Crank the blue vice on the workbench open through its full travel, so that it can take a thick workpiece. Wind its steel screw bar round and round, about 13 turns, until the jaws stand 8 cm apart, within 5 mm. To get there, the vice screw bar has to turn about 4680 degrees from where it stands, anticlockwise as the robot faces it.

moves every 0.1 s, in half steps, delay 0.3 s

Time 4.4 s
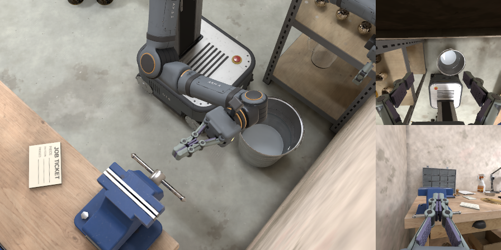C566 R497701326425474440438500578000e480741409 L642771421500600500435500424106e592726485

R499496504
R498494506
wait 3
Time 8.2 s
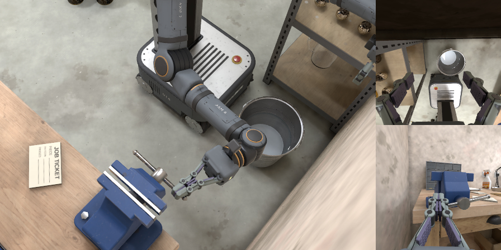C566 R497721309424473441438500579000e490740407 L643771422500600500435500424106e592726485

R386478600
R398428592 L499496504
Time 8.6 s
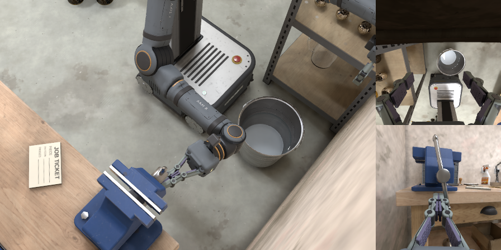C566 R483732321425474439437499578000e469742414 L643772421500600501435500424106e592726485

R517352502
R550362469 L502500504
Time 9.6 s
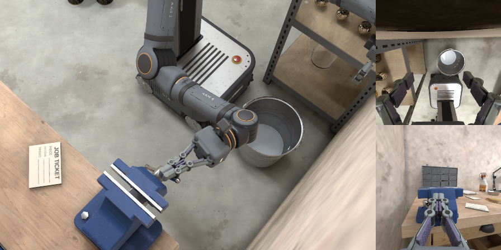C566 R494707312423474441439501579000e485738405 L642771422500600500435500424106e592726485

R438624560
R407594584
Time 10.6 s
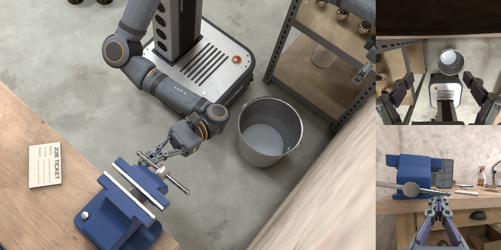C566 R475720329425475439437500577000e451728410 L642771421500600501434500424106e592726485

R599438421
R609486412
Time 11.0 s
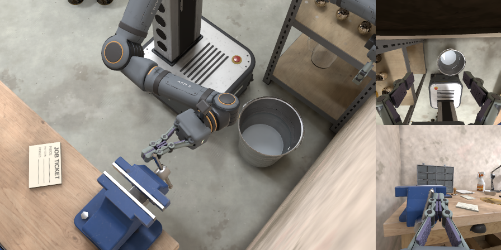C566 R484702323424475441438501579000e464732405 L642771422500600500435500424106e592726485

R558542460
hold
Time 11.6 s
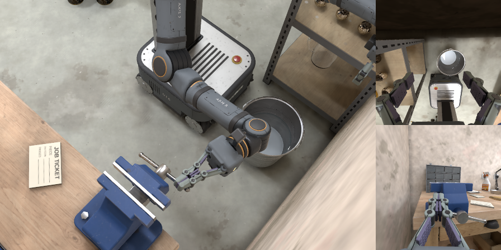C566 R499708310424474440438500579000e490739405 L642771421500600500435500424106e592726485

hold
R504524498
R510552495
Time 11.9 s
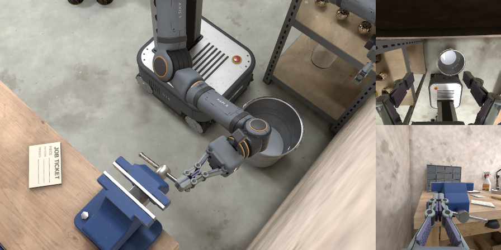C566 R499708310424474440438500578000e490739405 L642771422500600500435500424106e592726485

R502592501
R487622515
R458628540
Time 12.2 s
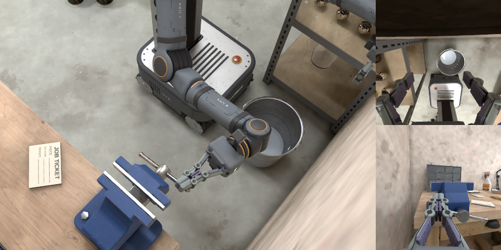C566 R499709310424474440438501578000e491739406 L642771422500600500435500424106e592726485

R427616567
R402576587
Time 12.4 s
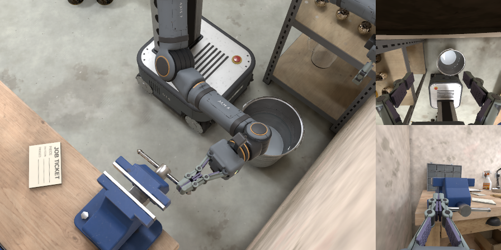C566 R500716310425473440438501578000e492741407 L642771422500600500435500424106e592726485

R387530598
R390468598
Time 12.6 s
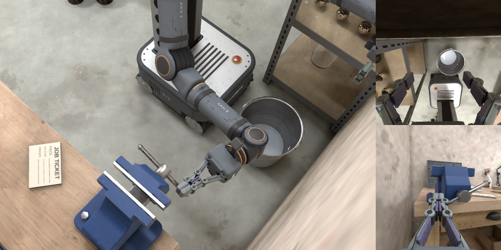C566 R498725312425473440437500578000e487743411 L642771422500600500435500424106e592726485

R403420588 L499496504
R440376564
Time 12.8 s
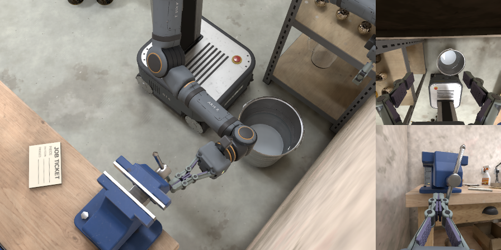C566 R491732318425474439437500578000e476745415 L642772421500600501435500424106e592726485

R479354534
R521352497
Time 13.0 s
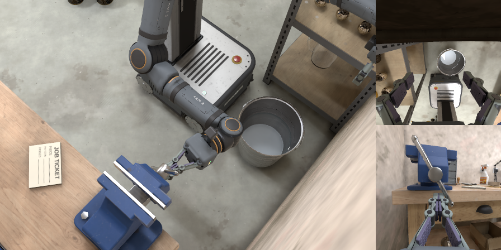C566 R482730325425474439437500578000e461739415 L642772421500600501435500424106e592726485

R554362465
R582398438 L500498503
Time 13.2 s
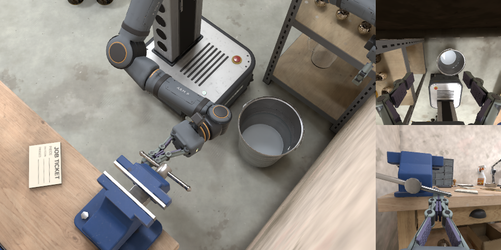C566 R477722330425475439437500577000e452729411 L642771421500600501435500424106e592726485

R601444418
R611502411
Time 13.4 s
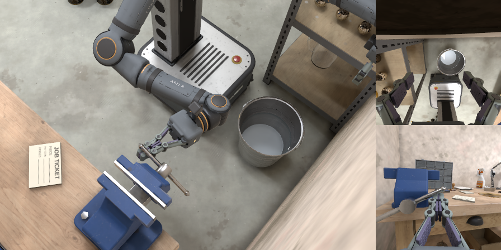C566 R478711329425475439437499578000e454726407 L642771421500600501435500424106e592726485

R609552412 L500500500
R588598434
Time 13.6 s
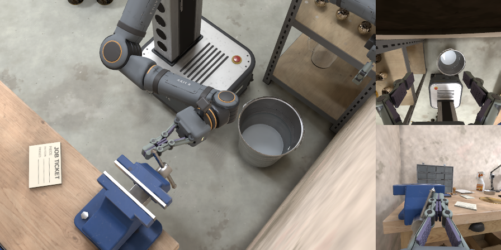C566 R484703325424475440438501579000e466733406 L642771422500600500435500424106e592726485

R558632460
R515646497
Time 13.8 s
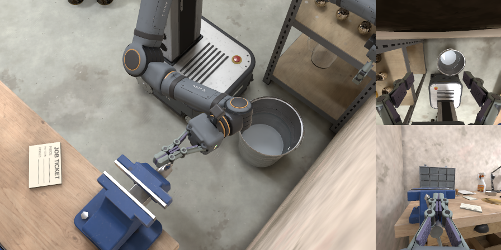C566 R491703318423474441439501579000e481738406 L642771422500600500435500424106e592726485

R473644532
R433620563
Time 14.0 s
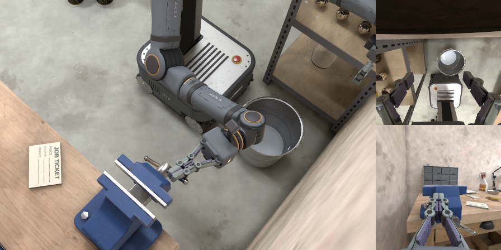C566 R498709313423474441439501579000e491740407 L642771422500600500435500424106e592726485

R403586586
R387528598
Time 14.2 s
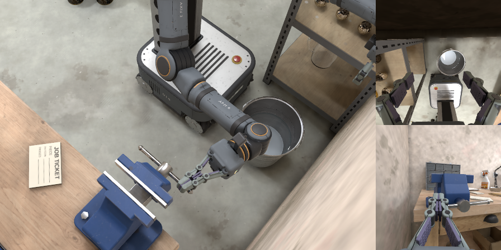C566 R500720312424473441438501579000e491742409 L643771422500600500435500424106e592726485

R384472601
R401420589
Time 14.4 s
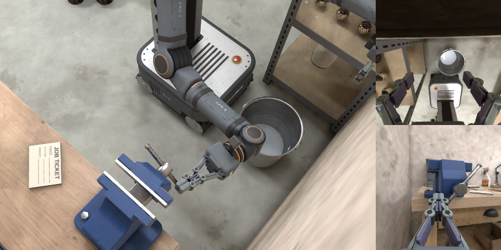C566 R496729316425473440437500578000e483745414 L643772422500600500435500424106e592726485

R429380568
R477356533 L500496506
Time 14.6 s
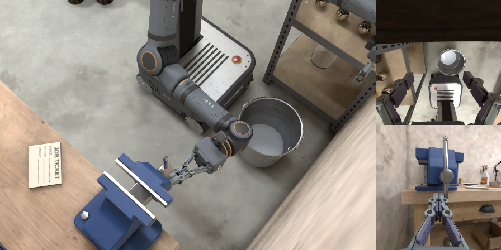C566 R488732323425474439437500578000e470744416 L643772421500600501435500424106e592726485

R518352500
R557368464
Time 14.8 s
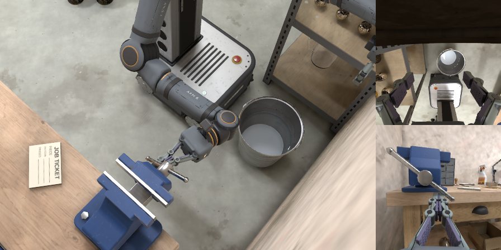C566 R480727329425474439437500578000e456735414 L642771421500600501435500424106e592726485

R583392440 L502498504
R600446420
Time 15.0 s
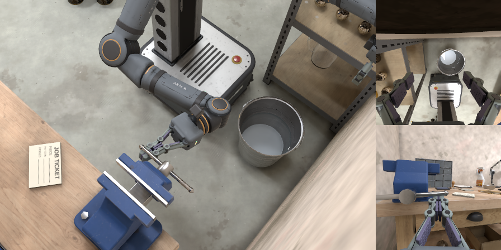C566 R477717331425475439437499578000e452728409 L642771421500600501434500424106e592726485

R612496409
R607554415
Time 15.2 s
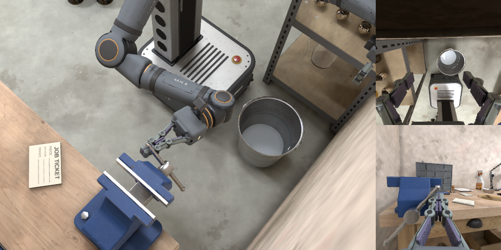C566 R481706329424474440438500578000e459731407 L642771422500600500435500424106e592726485

R591596430
R557630462
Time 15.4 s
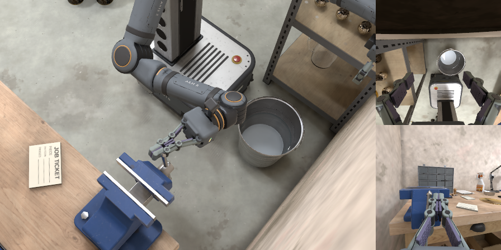C566 R488702323423474441439501579000e475737406 L642771422500600500435500424106e592726485

R518648494
R473640532
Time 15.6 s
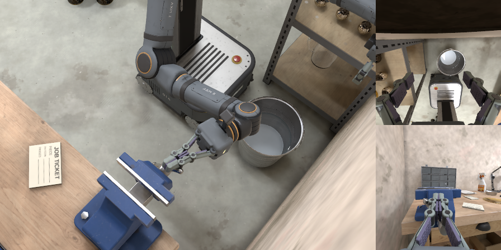C566 R496705316423474442439501579000e488740406 L642771422500600500435500424106e592726485

R434624562
R403584586
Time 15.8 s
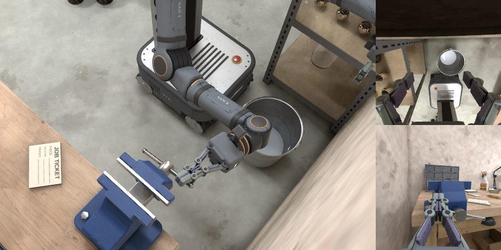C566 R501715313424473441439501579000e492741408 L642771421500600500435500424106e592726485

R386534600
R386472600 L497496503
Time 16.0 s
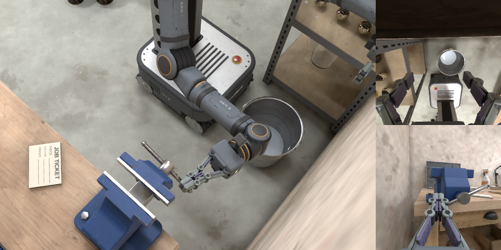C566 R500724315425473440438500578000e489744412 L643771422500600500435500424106e592726485

R398426592
R432380568
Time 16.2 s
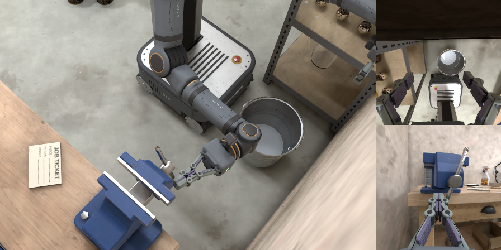C566 R493731320425474439437500578000e478746416 L643772421500600501435500424106e592726485

R473356538
R520354498
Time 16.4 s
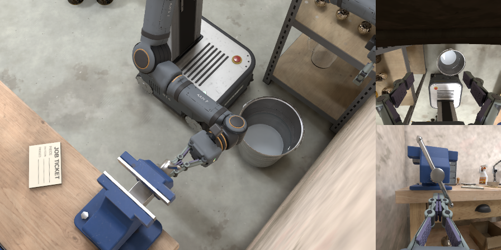C566 R485730327425474439437500578000e463741416 L643772421500600501435500424106e592726485

R554362467
R582396438 L502498504
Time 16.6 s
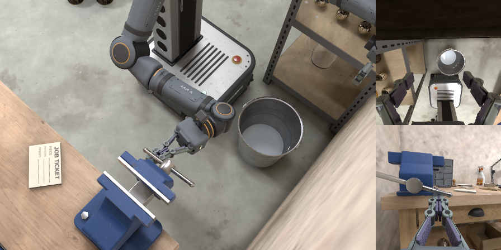C566 R479722332425474439437500578000e453732412 L642771421500600501434500424106e592726485

R600440420
R609500409
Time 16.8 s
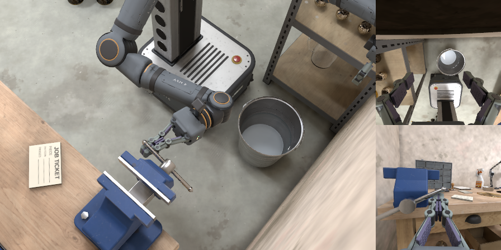C566 R480711332425475439437499578000e455729408 L642771421500600501435500424106e592726485

R608548414
R588596434
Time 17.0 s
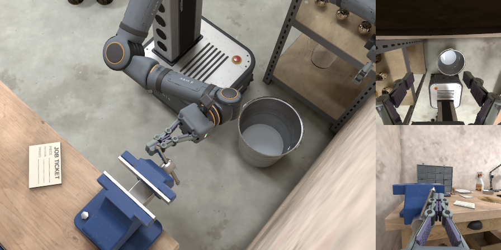C566 R485703327424475440438501579000e467735407 L642771422500600500435500424106e592726485

R559630459
R518646494
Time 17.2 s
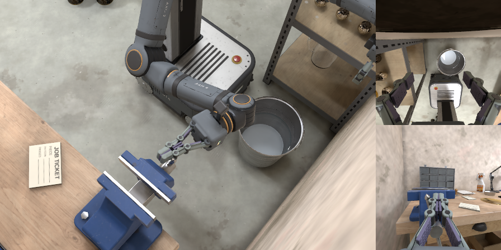C566 R493703321423474441439501579000e482739407 L642771422500600500435500424106e592726485

R475644529
R434620562
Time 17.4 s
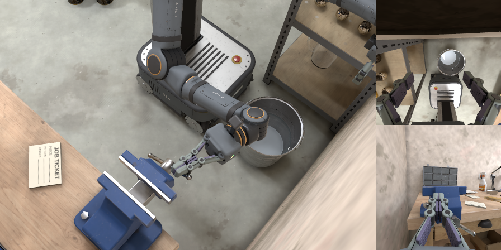C566 R500709315423474441439501579000e492741408 L642771421500600500435500424106e592725485

R407590584
R402546587
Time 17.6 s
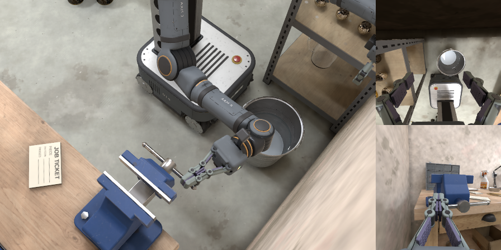C566 R502719314424473441438501579000e492743410 L643771422500600500435500424106e592726485

R411510579
R435494558 L499496504
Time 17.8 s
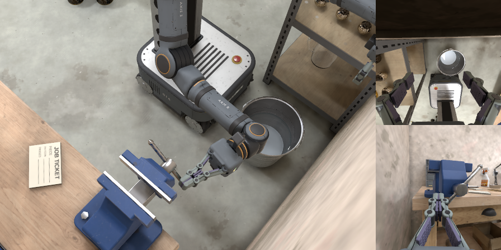C566 R498729318425473440437500578000e485746415 L643772422500600500435500424106e592726485

hold
hold
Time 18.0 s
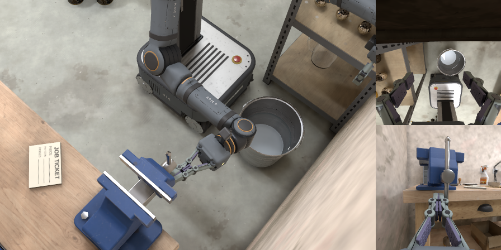C566 R491733324425474439437500578000e474746418 L643772421500600501435500424106e592726485

hold
R499496504 L500498503
